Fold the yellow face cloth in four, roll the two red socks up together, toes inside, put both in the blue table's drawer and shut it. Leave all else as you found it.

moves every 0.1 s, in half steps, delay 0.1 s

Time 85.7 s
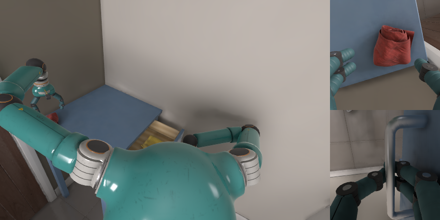C537 R547706395484598508412483545000t500501642i512506646m488506646e628633399 L372656427501600500423501437088t500553645i512448647m488448647e391598354

L499504497t500502500i500499500m500499500
Ri500484492m500484492 L488532490
Rt500513492 L478562483t500503500i500497500m500497500
L477576480500498500500t500502500i500498500
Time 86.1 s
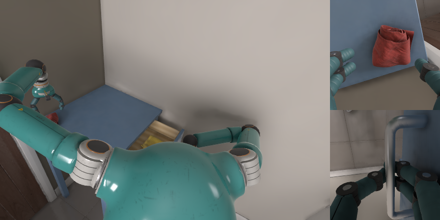C537 R547706395484598508412483545000t500501642i512506646m488506646e628633399 L371659426500600500423500437089t500554645i512448647m488448647e391599354

L480572483
L488556490
L497538495
L501524498
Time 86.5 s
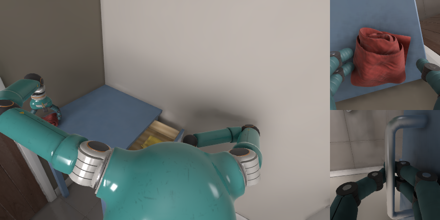C537 R547706395484598508412483545000t500501642i512506646m488506646e628633399 L367674423500600500423500436093t500556645i512446647m488446647e390603353

L503514499
L503506499
hold
hold
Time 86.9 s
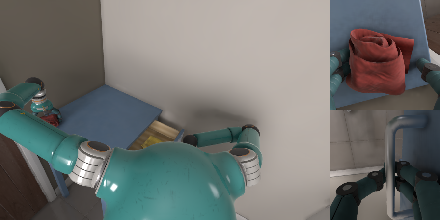C537 R547706395484598508412483545000t500501642i512506646m488506646e628633399 L367677423500600501423501436093t500556645i512446647m488445647e390604353

Lt500497500i500502500m500503500
Lt500495500m500502500
L501502498t500492500i500505500m500504500
Lt500489501i500507501m500507501
Lt500494500i500504500m500504500
Lt500492500i500506500m500506500
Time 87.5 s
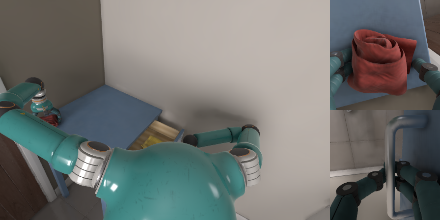C537 R547706395484598508412483545000t500501642i512506646m488506646e628633399 L367677422500600501423500436081t500548646i512451647m488449647e390604353

Lt500493500i500505500m500506500
Lt500493500i500506500m500506500
Lt500493500i500506500m500506500
Lt500493499i500506500m500506500
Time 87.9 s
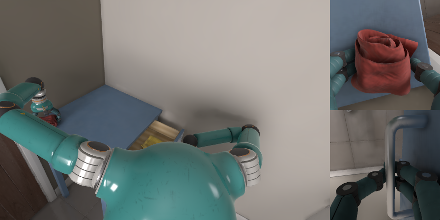C537 R547706395484598508412483545000t500501642i512506646m488506646e628633399 L367677423500600500423500436072t500543646i512455647m488454647e390604353

Lt500491499i500508500m500508500
Lt500491499i500509500m500508500
Lt500493499i500510499m500508499
Lt500494499i500510499m500508499
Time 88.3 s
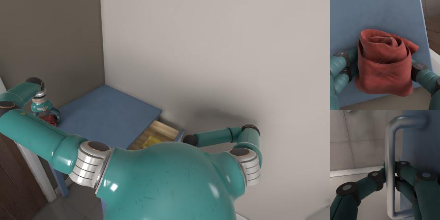C537 R547706395484598508412483545000t500501642i512506646m488506646e628633399 L367677423501600501423501436054t500533644i512462646m488462646e390604353

Lt500496500m500506500
Lt500496500i500506500m500505500
hold
Lt500497500i500504500m500504500
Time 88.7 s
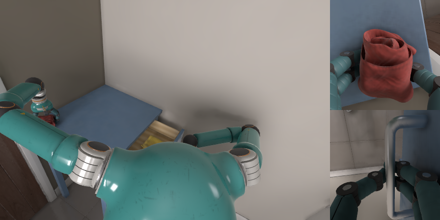C537 R547706395484598508412483545000t500501642i512506646m488506646e628633399 L367677423500600501423501436044t500529644i512469646m488467646e390604353

Lt500495500i500505500m500506500
Lt500494500i500505500m500506500
Lt500494499i500506499m500507499
R508494496 Lt500494499i500506499m500507499
Lt500494499i500506500
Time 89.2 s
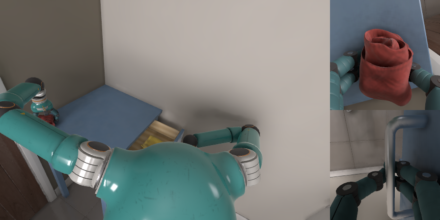C537 R547706395484598508412483545000t500501642i512506646m488506646e628633399 L367677423500600500423500436034t500524644i512474646m488472646e390604353

Lt500495499i500505500m500505500
Lt500495499i500504500m500504500
Lt500496500i500505500m500504500
Lt500496500m500504500
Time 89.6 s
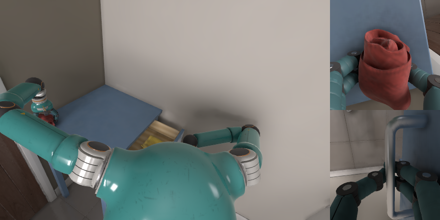C537 R547706395484598508412483545000t500501642i512506646m488506646e628633399 L367677423500600500423501436023t500518643i512478645m488478645e390605353

Li500505500m500504500
Lt500496499i500505499m500504499
Lt500496499i500505499m500504499
Lt500496499m500504499
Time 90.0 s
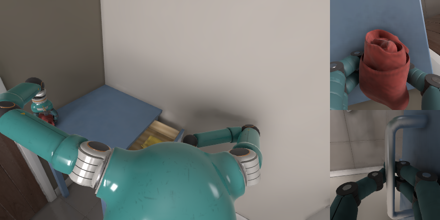C537 R547706395484598508412483545000t500501642i512506646m488506646e628633399 L367677423500600500423501436016t500515643i512482645m488481645e390605353

Lm500504500
Li500504500
L503498499500502500500t500496500
Re505494497 L509484499500508500500t500496499m500503499e501486498
L518468497499516502500i500504499m500504499
L529446495499518502500t500495499i500505499m500505499
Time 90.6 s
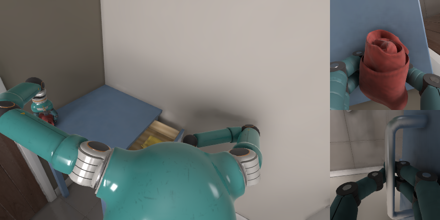C537 R547706395485598508412483545000t500501642i512506646m488506646e628633399 L368675423500600500420500439013t500513644i512484646m488484645e390602352

L537432491497518501500
L535434490498520499500
L527448494500518500500t500495498i500505498m500504499
L516470497500510500500t500494498m500505499
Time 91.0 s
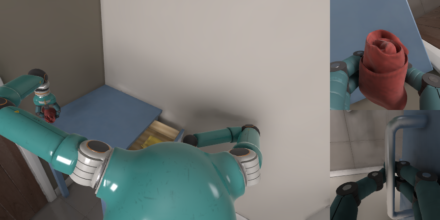C537 R547706395484598508412483545000t500501642i512506646m488506646e628633399 L374664421499600499413499450011t500513644i512485646m488485645e389598349

L507488498
Li500505499
hold
hold
Li500506498
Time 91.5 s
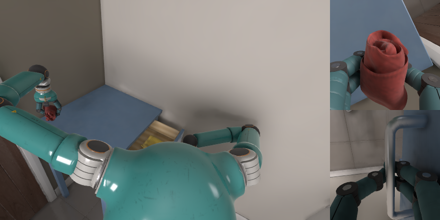C537 R547706395484598508412483545000t500501642i512506646m488506646e628633399 L376660421499600499411499454010t500512644i512485646m488485646e389596348

L504500499500504500500
L527500494497526501500t500494498
L557498486497550503500
L579498481497560503500
L591498478497562501500m500505499
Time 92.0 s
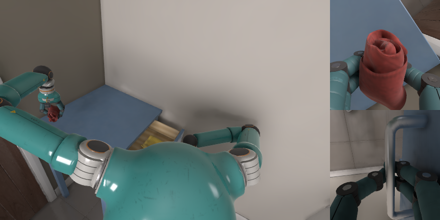C537 R547706395484598508412483545000t500501642i512506646m488506646e628633399 L382660420498600498404498472010t500512644i512486646m488485646e389596346

L600498475497564501500
L605498474497564501500
L611498474497562501500
L618498472496562501500m500505498
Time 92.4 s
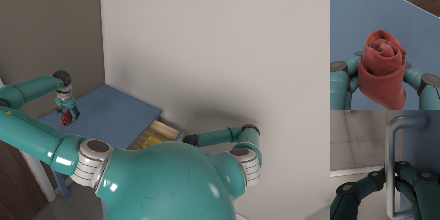C537 R547706395484598508412483545000t500501642i512506646m488506646e628633399 L403660415495600498402495519009t500512644i512486646m488486646e389594344

L622500472496564501500e509498530
L622500472497564501500e513500540
L622498472497562501500t500494498e515510551
Rt500512493i500483492m500483492 L623498470496562501500
